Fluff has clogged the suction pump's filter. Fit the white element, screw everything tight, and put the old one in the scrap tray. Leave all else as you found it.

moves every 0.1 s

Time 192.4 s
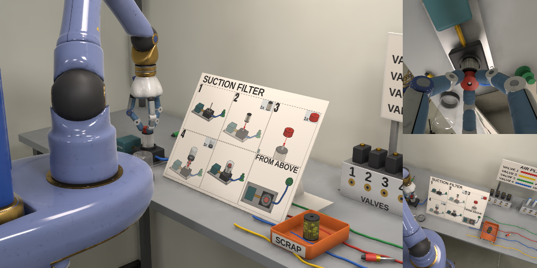C519 R463634660500600500597500476019t500483647i515509646m483509647e436521603

R501499500500555500500
R500499500500556499500
R500499500499556499500
R500499500500555499500
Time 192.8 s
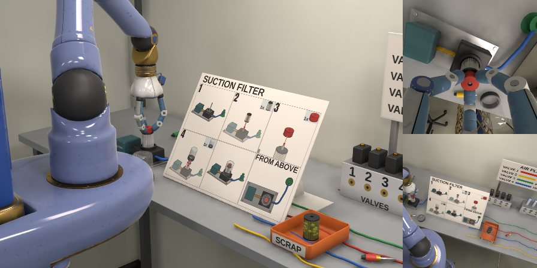C519 R463634660500600500547500412019t500483646i515509646m483509647e429523605

R500499500500553499500
R500499500500544500500
R501499500500534500500t500510496i486496494m510491495
R501499499500529499500i485496493m509489494
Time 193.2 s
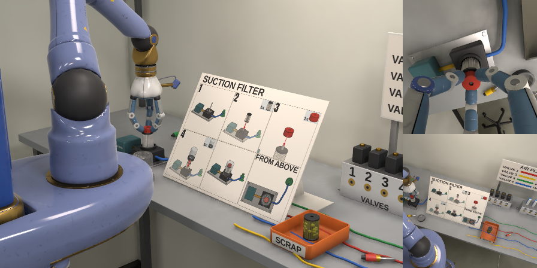C519 R463634661500600500483500401019t500484646i517507646m485511646e423526607

R500499499500526499500t500512495i482496492m510487493
R500500500500516500500t500510495i484499493m509486493
Rt500511495i482500493m510485493
Rt500512494i480500491m511482491
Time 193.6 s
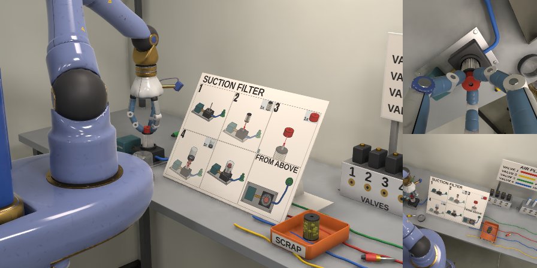C519 R463634660500600501459500409018t500485646i516505646m486513647e421527607

R499499500i479500491m512481490
Ri479501491m511481490
Rm511480490
Rt500506497i490498496m507492496
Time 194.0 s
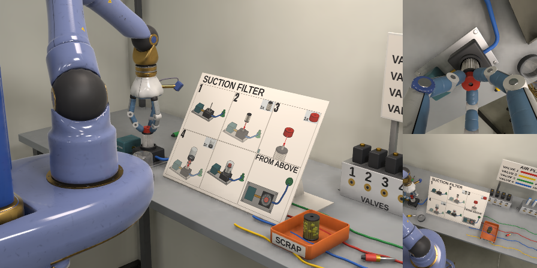C519 R463634660500600500460500409018t500485646i516505646m486512647e421527607

Rt500501500i500499500m501500500
Rt500499500i501500500m499501500
Rt500499500i501502500m498500500
Rt500498500m498500500
R500500499t500497500i501502500m497501500
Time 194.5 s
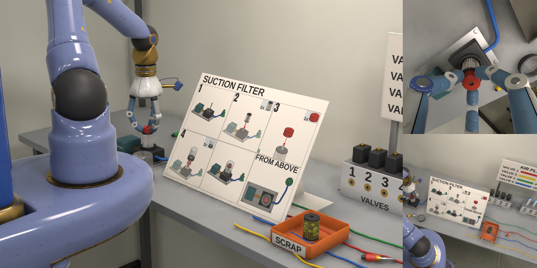C519 R463634661500600500459500409024t500482647i519505647m484514647e421527607

Rt500491500i506507500m492502500
Rt500486500i511511500m488504500
Rt500483500i514512500m484506500
Rt500485500i512509500m487505500
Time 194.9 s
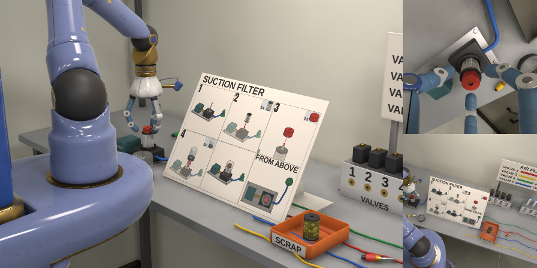C519 R463634660500600500459500409053t500465647i530516647m471519647e421527607

hold
Ri503503500
hold
hold
R500497499500494500500
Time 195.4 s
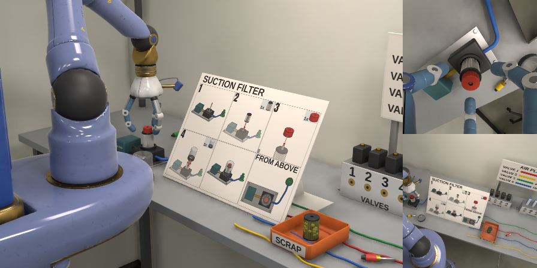C519 R463634660500600500459500409065t500459647i535520647m465521647e421527607

R500494498500483500500
R500490495500469500500e505490493
R500488490500456500500
R500490483500449500500
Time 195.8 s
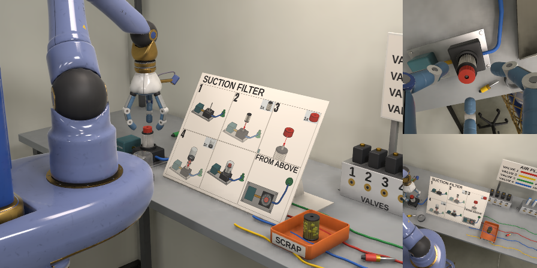C519 R463630658500600500503500400065t500459647i535520647m465521647e424522603

R500494477500447501500
R500498473499446501500
R500499469499445500500
R499499467500445500500
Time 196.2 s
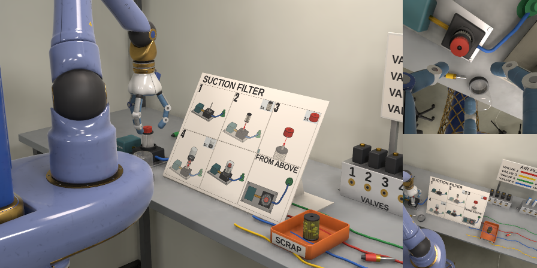C519 R463629647500600500574500433066t500459647i535520647m465521647e431513594

R499499466500446501500
R500500467499446501500
R500500469499446501500
R500500472500446501500
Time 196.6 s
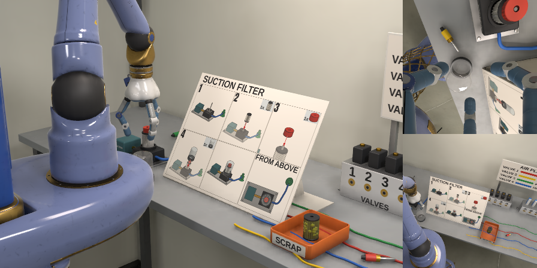C519 R462629632500600500600500509066t500459647i535520647m465521647e438506583

R500501476500446500500
R500503482499452500500
R499506488499463501500
R499506494499477501500
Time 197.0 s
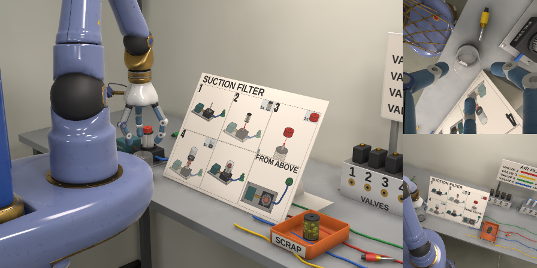C519 R462631624500600500570500572066t500459647i535520647m465521647e443504578

R500503498500490500500
hold
hold
R500510500
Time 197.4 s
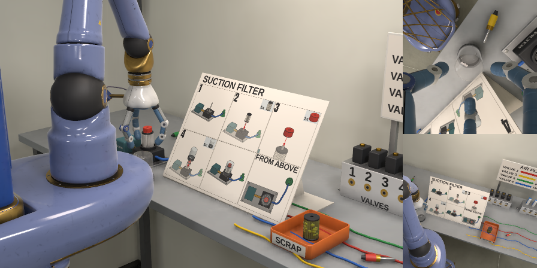C519 R462631624500600500563500578066t500459647i535520647m465521647e443504578

R500520500
R501529500
R500532500
R500527500
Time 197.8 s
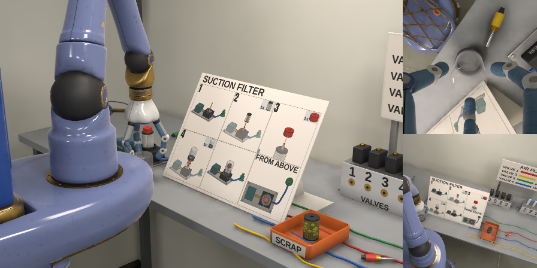C519 R462641624500600500563500578066t500459647i535520647m465521647e445509588

R500518499
R500508499
hold
hold
Rt500503500i498498500m503498500
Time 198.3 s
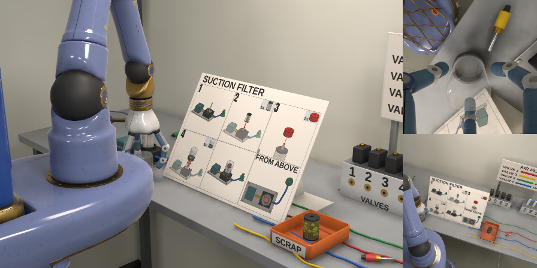C519 R462648624500600500563500578066t500459647i535520647m465521647e447512592

Rt500505500i496497500m505497500
Rt500505500i496497500
Rt500506500i495498500m505497500
Rt500506500i495498500m505497500
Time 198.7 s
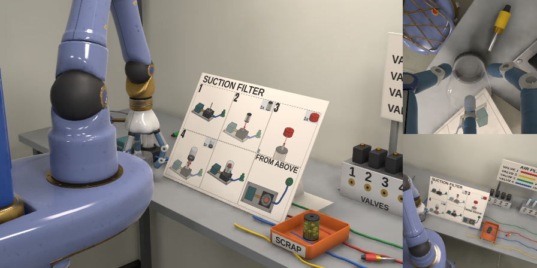C519 R462648624500600500563500578055t500464647i531518647m470518647e447512592

Rt500506500i495498500m505497500
Rt500501500i499499500m501499500
Rt500513496i485491494m516491494
Rt500525489i471483484m530483483
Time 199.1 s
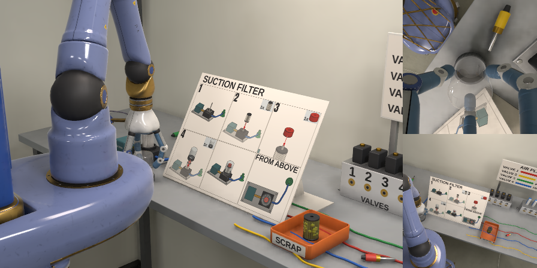C519 R462648624500600500563500578048t500468647i528516646m473516647e447512592

Rt500533483i461477475m539477474
R500499500500498500500t500532484i462478476m537478475
R500496500500488500500
R500492500500476500500t500530485i463477476
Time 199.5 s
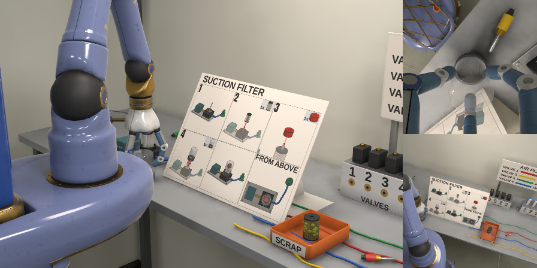C519 R462647624500600500553500585046t500470646i527517646m474516646e447511591

R500486503500461501500e503493487
R500479507500449501500
R500475511500445500500
R501474515500445500500
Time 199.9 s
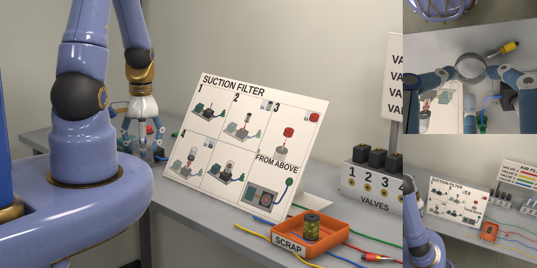C519 R462637627500600500481500598046t500470646i527517646m474516646e449508584

R500475518500444501500
R500476520500444501500
R501478522500444500500
R501479523500445500500
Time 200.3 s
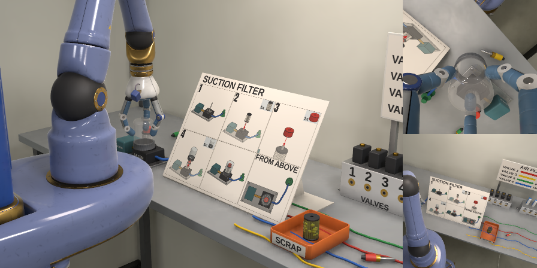C519 R463627636500600500414500550046t500470646i527517646m474516646e453506580

R500479523500444501500
R500479523500444501500
R500480524501444501500
R500482526501444501500
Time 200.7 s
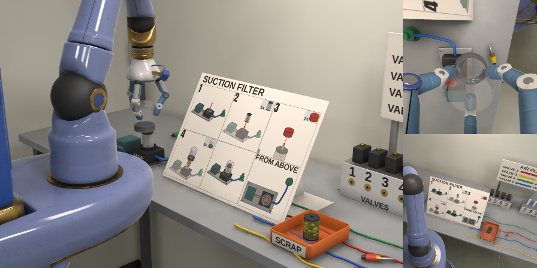C519 R463618647500600500405500468046t500470646i527517646m474516646e458508581

R501486526500444500500e511508511
R501489527501444500500e512510513
R500495523501444501500e515511512
R500500518501446501500
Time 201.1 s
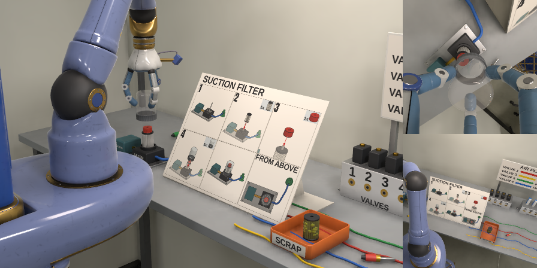C519 R463614656500600500452500412046t500470646i527517646m474516646e464512586

R500504512501456500500
R500505507500468500500e517511505
R500503503500483500500e514508502
hold
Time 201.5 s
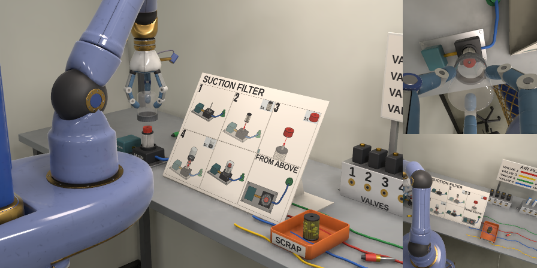C519 R463616660500600499500499400046t500470646i527517646m474516646e470517588

R500500500501500500500
hold
hold
R500508500e506505503
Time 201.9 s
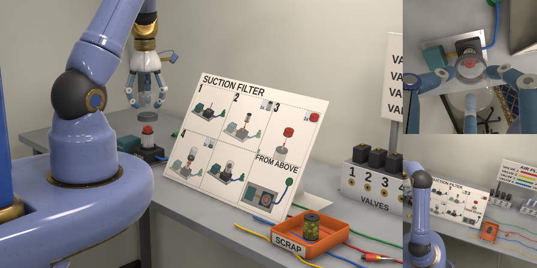C519 R463617660500600500500500400046t500470646i527517646m474516646e470516588

R499517500e512511506
R499527501e517516510
R499531501e515517512
R500531500
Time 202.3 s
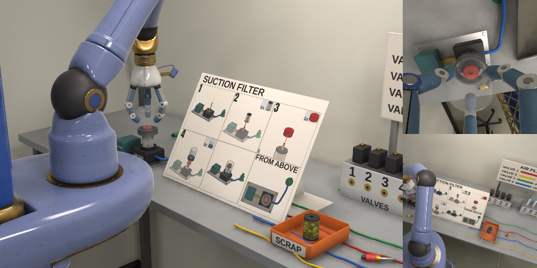C519 R463629661500600500500500400046t500470646i527517646m474516646e476523592

R500529500
R500521500
R500512500i463476476m537478476
R500505499
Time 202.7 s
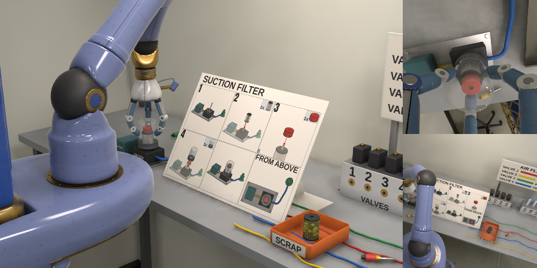C519 R463637660500600500500500400046t500470646i528517646m474517646e478527596

R500501500500504500500
R501501501500523500500
R501501501500544500500
R501501501500554500500
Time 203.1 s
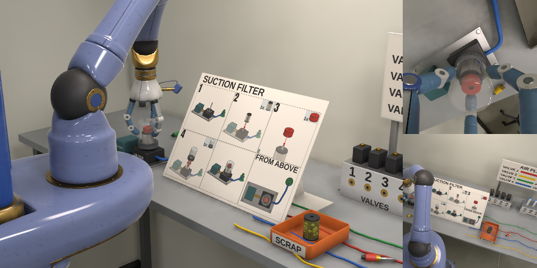C519 R463637661500600500457500410046t500470646i528517646m474517646e475525597

R501501501500556500500
R501501500499556499500
R501501500499557499500
R501501500500556500500
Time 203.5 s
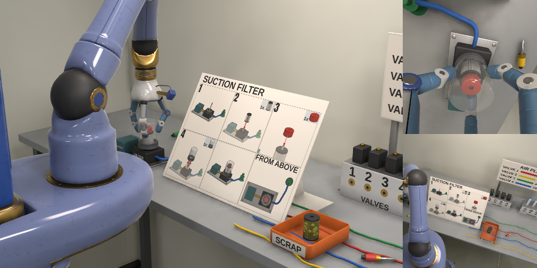C519 R463637661500600500404500471046t500470646i528517646m475517646e468523598

R501501500500556500500
R501501500499557500500
R501501500499556499500
R501501499500556499500
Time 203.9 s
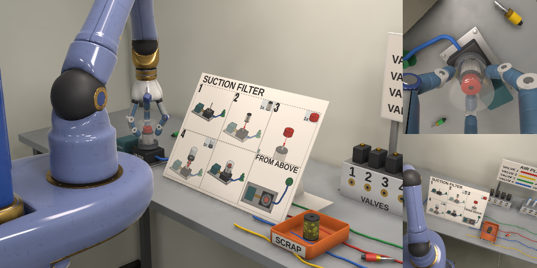C519 R463637660500600500415500552046t500470646i528516646m475517646e461521599

R500501499500557499500
R500501499500556500500
R500501500500557500500i462477476m535476477
R500501500499556500500
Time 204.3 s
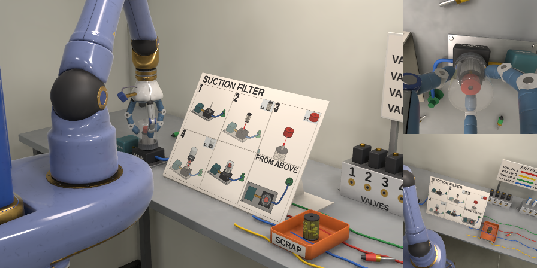C519 R463637660500600500482500598046t500469646i528516646m475516646e454520600

R500501500499556500500e480501505
R500501499500556499500
R499501500500556499500
R499501500499556500500
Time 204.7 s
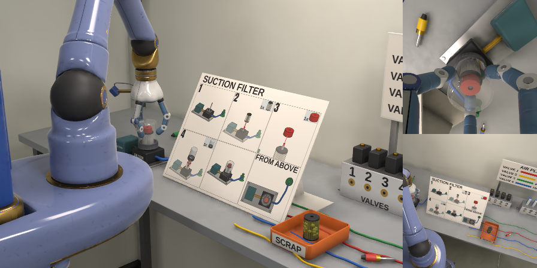C519 R463637660500600500560500580046t500469646i528516646m474516646e446520602

R499501500499556500500
R499501500500557499500
R499501500500557499500
R499501501499556500500
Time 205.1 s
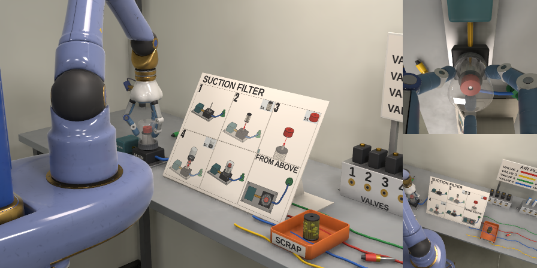C519 R463637660500600500600500508046t500469646i528516646m474516646e439521604

R499501501499556500500
R499501501500556499500
R500501501500556499500
R500501501500556500500
